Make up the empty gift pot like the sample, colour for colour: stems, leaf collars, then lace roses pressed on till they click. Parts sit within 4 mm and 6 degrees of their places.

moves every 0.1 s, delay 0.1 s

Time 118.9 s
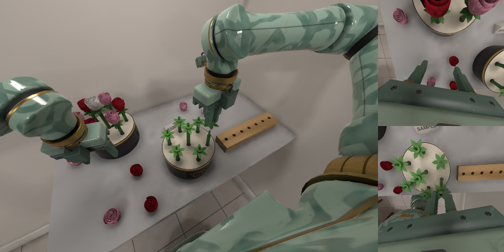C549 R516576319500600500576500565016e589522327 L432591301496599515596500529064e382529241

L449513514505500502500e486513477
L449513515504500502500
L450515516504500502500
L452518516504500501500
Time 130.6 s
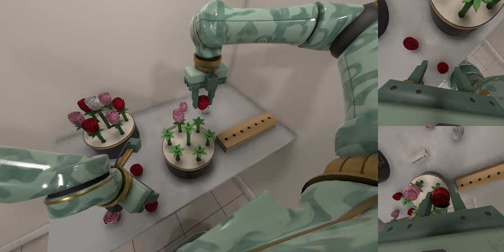C549 R510578336500600501592500539042e583521329 L470605279515596524585500448064e401515259

R495508491 L501517489
L500509496
R500502499
hold
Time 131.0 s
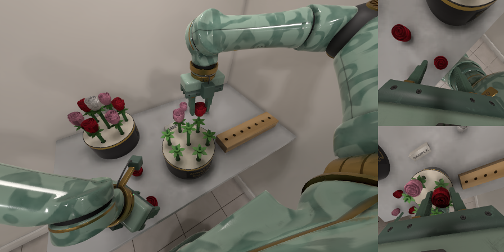C549 R508580334499600500592500539042e582522330 L470610276515596524585500448064e401519260

hold
hold
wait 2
R500504500 L503507503
R500508500500500499500 L505516506500500501500
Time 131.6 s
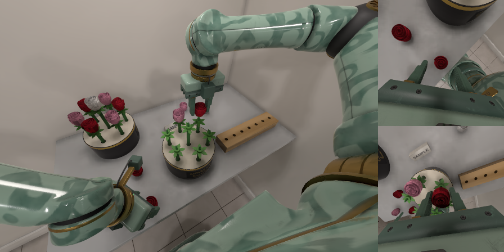C549 R508580334499600500592501539042e582522330 L470610276515596524585500448064e401520261

R500512500 L504526505
R501512500 L502530502
R501512499 L501525501
R500510499 L501517500
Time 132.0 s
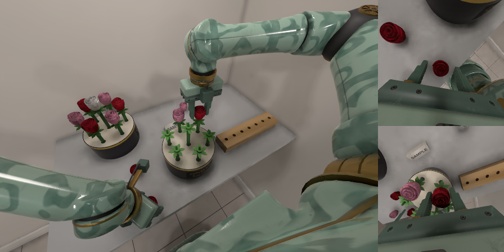C549 R508585334500600500592500539042e582524331 L471621278514596523585501448064e404529265

R500508499 L500508500
R500506500
hold
R501505500
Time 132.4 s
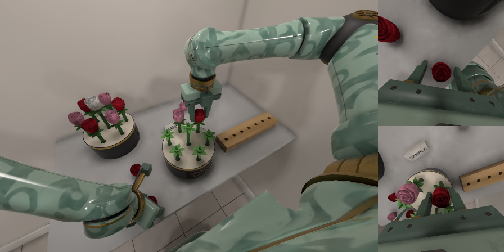C549 R508587334500600500592500539042e581525331 L471624278514596524585501448064e404531265

hold
hold
hold
hold
hold
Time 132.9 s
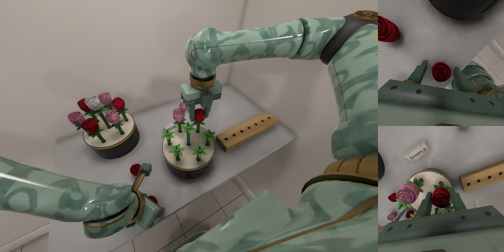C549 R508587334500600500592500539042e581525331 L471624278514596524585501448064e404531265

L500500501
hold
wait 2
R500503499
R500501499500500500512 L500499500500500500474
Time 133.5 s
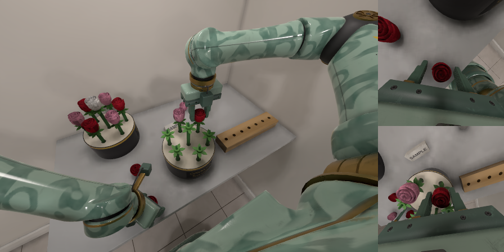C549 R508587334500600500592500539042e581525331 L471624279514596524585501448064e404531265

R500500499
hold
hold
R501498500 L500498500
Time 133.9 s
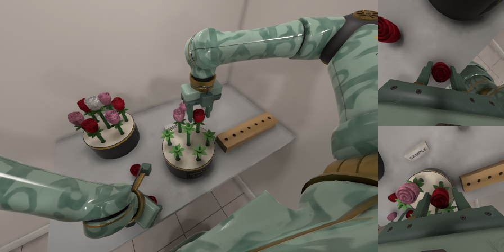C549 R508587334500600500592500539054e581525331 L471624278514596524585501448041e404531265

R500490500 L500490500500500500497
R500479500 L501479500500499500500
R499469500 L503465502500498500500
R498468504500499500500 L507455505500497500500
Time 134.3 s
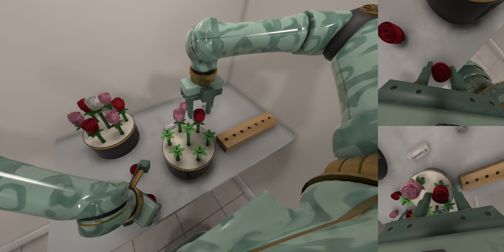C549 R508580334500600501592500539054e582521330 L472616279514596524586501449041e404524264

R495481517501496500500 L514451511500496500500
R492499531502493501510 L520453515500495500500
R490515540502490501500 L527458521500495500500
R489524544503489501500 L532463525500495500500
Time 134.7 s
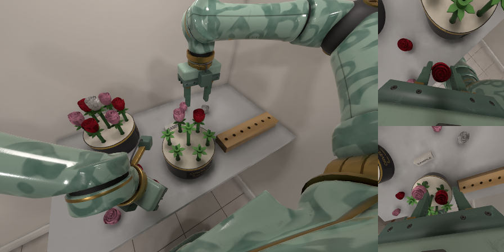C549 R505578345499600502588500547064e578522331 L480596285512596525589501455041e410510263

R488529546504488501500 L536467528500495500500
R488531546504487502500 L538471529500495500500
R488531546504487502500 L540473530501495500500
R488531546504487502500 L539475530501495499500
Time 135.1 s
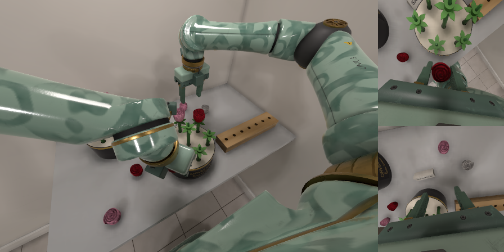C549 R499590364496600505579500562064e570532335 L495584297509596525592501462041e425505267

R488530545504487502500 L536480527501496499500
R488530544504487502500 L531487523501497500500
R489531540504488502500 L520498516501498500500
R491531535504490502500 L510505508
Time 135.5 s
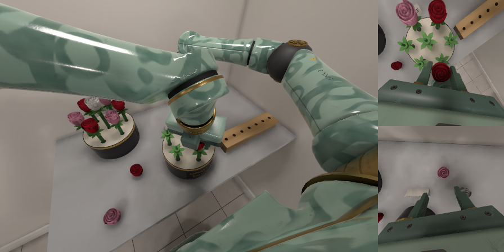C549 R493603382492599507566500575064e558542336 L508578306508596526594501466041e437505271

R494526523503493502500 L502506502
R497519511 L500502500
R499511504502499501500
hold
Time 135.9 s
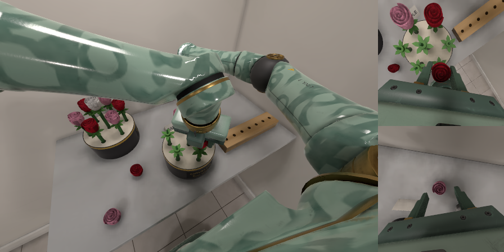C549 R492611388489599508561500579064e553547336 L509580307509596526594501466041e438506271

hold
hold
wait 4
L500500498
hold
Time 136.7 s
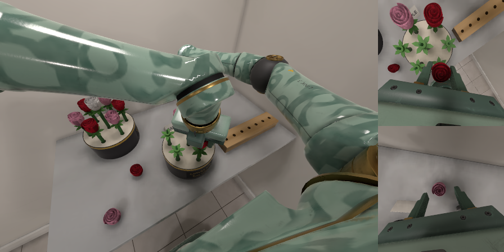C549 R491611388489599509561500579064e553547336 L509580307509596526594501466041e438506271

L500499499
hold
hold
R497507498500499500500 L500503501
R495515497 L500507502500500499500
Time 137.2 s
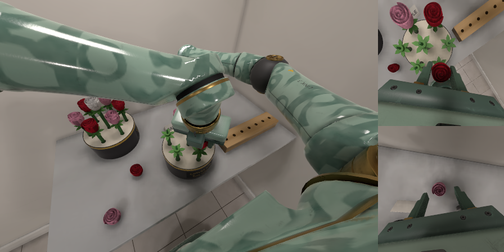C549 R491612388489599509561500579064e552548336 L509580307509596526594501466041e438506271

R496525497 L500511501
R499529499 L500512500
R501525499 L500511499
R500515500 L500509499e500510504
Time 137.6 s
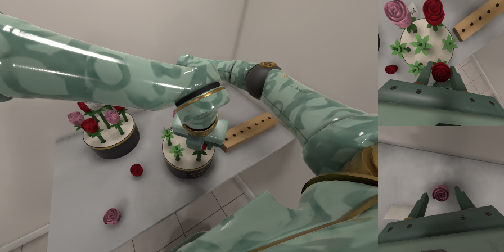C549 R490622387489599508561500580064e550554335 L509584307510596526594500466041e438509272

R500506500 L500508499e499508503
L500506499
hold
hold
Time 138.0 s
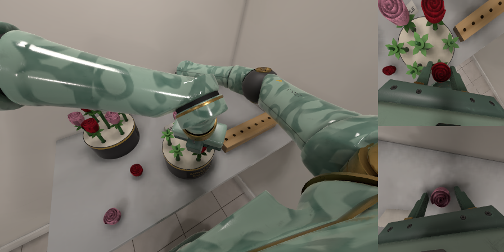C549 R490625387489599508561500580064e549555335 L509587308510596527594500466041e438511273

hold
R500500500 L500503499
R500500500500500499474 L500501499499500500513
hold
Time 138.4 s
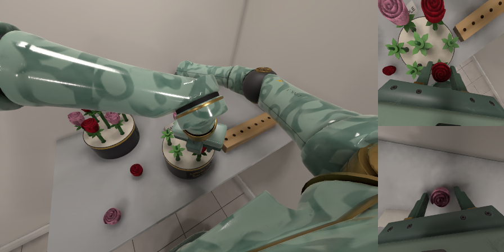C549 R490625387489599508561500580043e549555335 L508587307509596527594500466049e438510273

hold
hold
R500497499 L500497499
R500488499 L500488500
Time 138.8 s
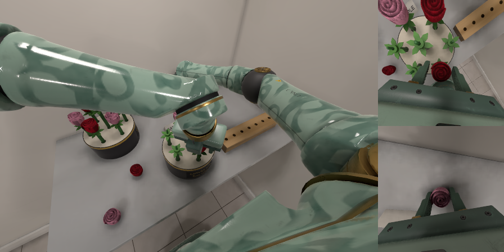C549 R490625387490599508560500580041e549554335 L508587307510596526594500466054e438511273

R500476499500499501500e507485503 L500478500
R500461499500496501500 L498468500500499500500
R500450498500493500500 L493464499499498501500
R500445495499492500500 L478476498498496501500
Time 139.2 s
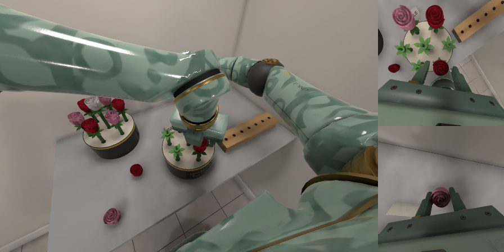C549 R490611387488599508556500583041e552547336 L507575308509596526595500468054e436504270

R501444491499491500500 L463492497496493501510
R504448482499490500500 L452508496494490501500
R509452472499490500500 L447517496493488502500
R513460462499490500500e533478497 L446521496493487502500
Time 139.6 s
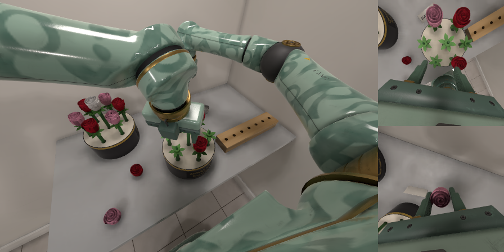C549 R492589381487599507544500590041e561537336 L489577306505598519598499480064e423504266

R516469455499489500500e537480494 L447522496494487502500
R517477450499489499500e537487492 L448524495494487501500
R518482447498490500500e534491491 L450527495493487501500
R518485447498490500500 L455533496493488500500
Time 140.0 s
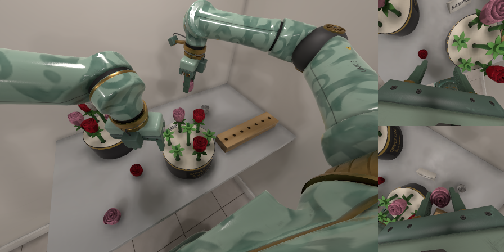C549 R500578361487599505531499595041e576531333 L467587305501599511600499499064e409509262

R519486446499490500500 L461539496493488500500
R519486446499489499500 L472544497494488500500
R519486446498489499500 L482544498495490500500
R519490446498490500500 L491536498497493500500
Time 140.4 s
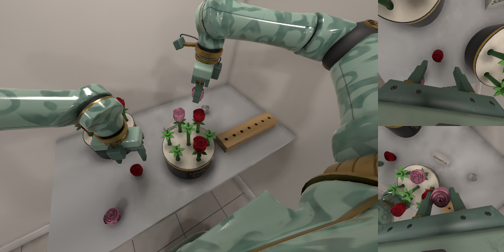C549 R508572339486599503516499599041e588528328 L454605304501600501599499516064e403520262

R519496446499490500500 L496524498
R516508453499491500500 L500511499
R513520464499493499500 L501503500500500500500
R508524480499496499500
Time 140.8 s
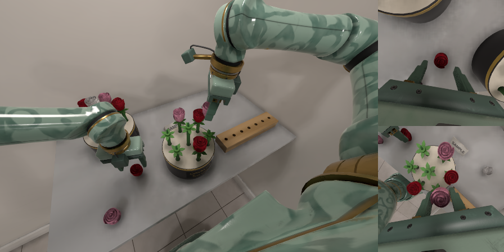C549 R515575321486599501504499600041e596529325 L453611304500600500598500519064e403524263

R503520491499498500500
R500510497
L500499499
hold
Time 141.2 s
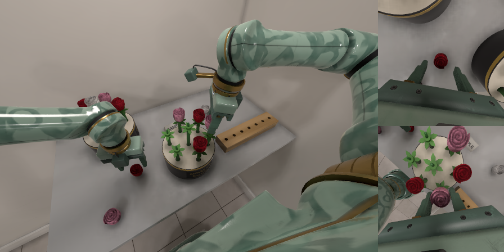C549 R516580319486599500502500600041e597532324 L453611303500600500598500519064e403524263

hold
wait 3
R501504499 L499507502
R502509499 L499515503500500501500
R502512500 L499524502
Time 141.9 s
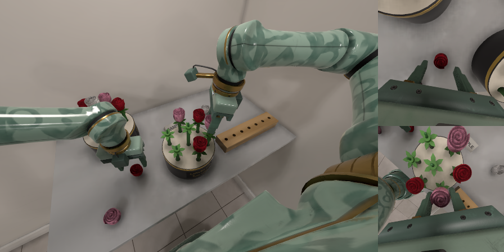C549 R516581319486599500502500600041e597533324 L453613304500600500598500519064e403526264

R501512500501500500500 L500528500
R500512499 L500524499
R500511499 L500515499
R501509500 L500506500
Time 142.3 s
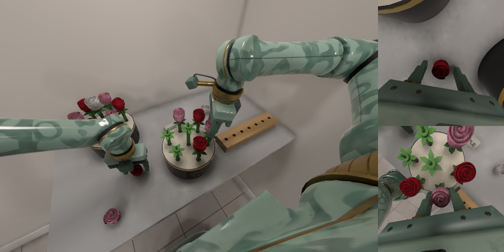C549 R516587319486599501502499600041e597535324 L453623304500600500598500519064e404532265

R501506500
R501505499
L500500500
hold
